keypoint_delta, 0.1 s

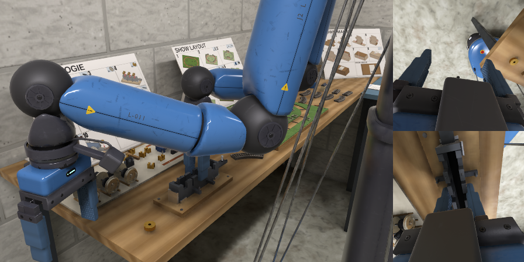R 1 407 738, -1 100 -1, 79 0 -61, 30. L -197 338 426, 0 100 0, 37 0 93, 94. Base. Camera 460, 0 37 93, 100 0 0

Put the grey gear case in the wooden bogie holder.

R500498500488499509512500491 L500501501499499500500499500 B500500500
